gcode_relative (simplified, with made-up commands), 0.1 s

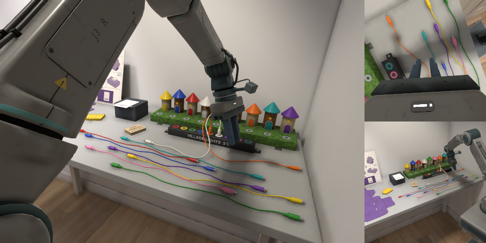R 576 -235 944, -17 -30 -94, -86 50 0, 22. Base. Camera -2 -196 1228, 90 19 -38, 22 -98 3

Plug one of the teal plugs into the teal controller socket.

G91 G1 X-6.7 Y-3.5 Z-3.4 A-5.3 B2.1 C3.4 S22.2
